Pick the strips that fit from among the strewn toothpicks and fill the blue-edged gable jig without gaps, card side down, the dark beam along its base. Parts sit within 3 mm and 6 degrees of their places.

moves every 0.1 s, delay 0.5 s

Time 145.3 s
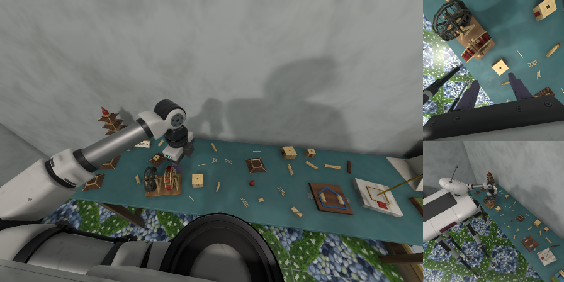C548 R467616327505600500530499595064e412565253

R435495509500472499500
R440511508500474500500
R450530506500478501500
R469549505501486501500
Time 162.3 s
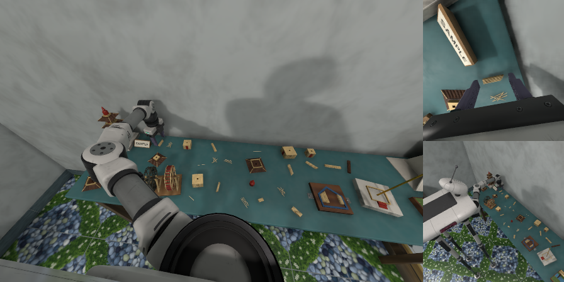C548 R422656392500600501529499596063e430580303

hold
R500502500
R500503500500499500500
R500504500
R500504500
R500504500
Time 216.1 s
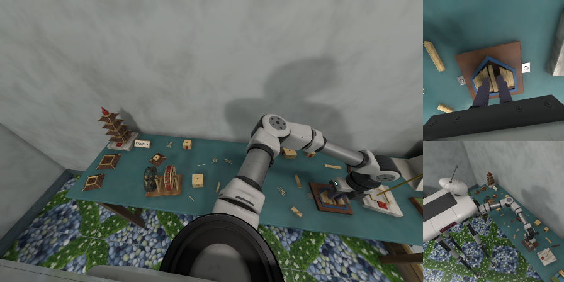C548 R630654308501600500600499490018e544576327

R502498500
R503498500
R503499500
R502499500
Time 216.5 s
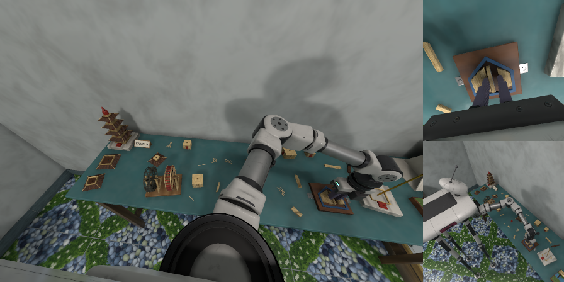C548 R632654308501600500600499490018e545576327

R502500500
R502500500
R503500499
hold
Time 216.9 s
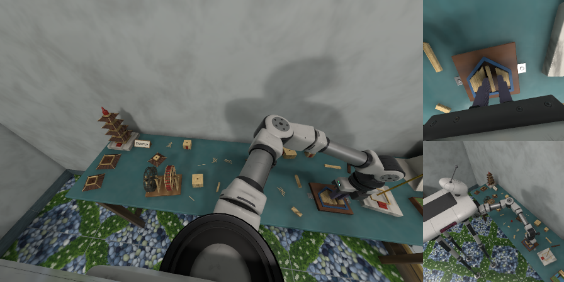C548 R633653308501600500600499490018e545576326

R502500500
R502500500
hold
hold
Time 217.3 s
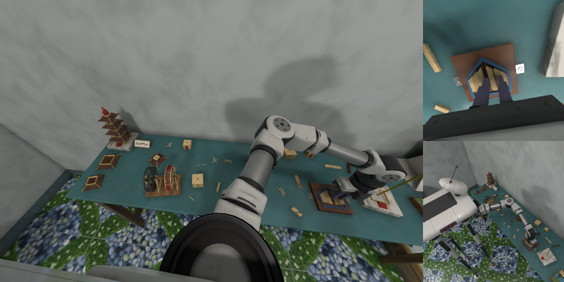C548 R634653308501600500600499490018e546576326

hold
R503500498500500500540
R505500497500500500540
R507500496500501500540
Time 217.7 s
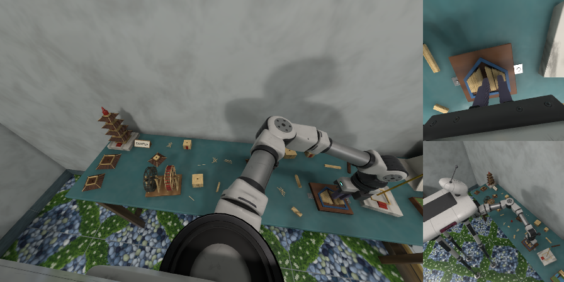C548 R634653308501600500600499490018e547576326

R508500496500501500540
R507500496500501500540
R505501497500500500530
R503501499
R501501500
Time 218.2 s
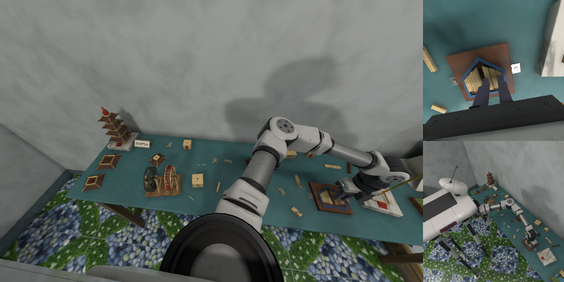C548 R636653307501600500599499490018e549577325

hold
hold
hold
R500501500
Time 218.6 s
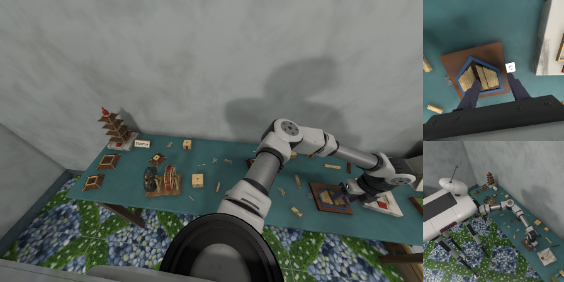C548 R638653306501600500599499489060e551577323

R500502500500501500500
hold
R500502500
R500502500
R500502500
R500500500
hold
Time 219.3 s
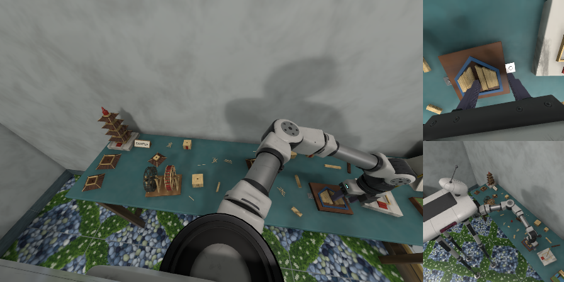C548 R638654306501600500599499489060e551577323

hold
hold
hold
hold
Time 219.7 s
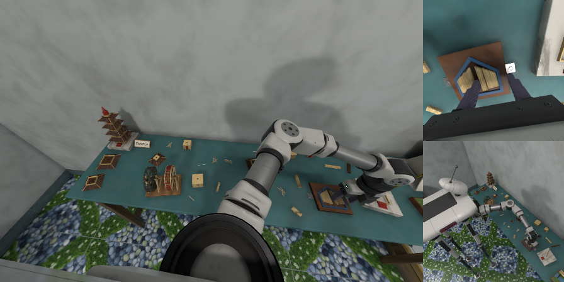C548 R638654306501600500599499489060e551578323

hold
R501499500
R502499500500499500500
R503499500
R502500500
R501501500
hold
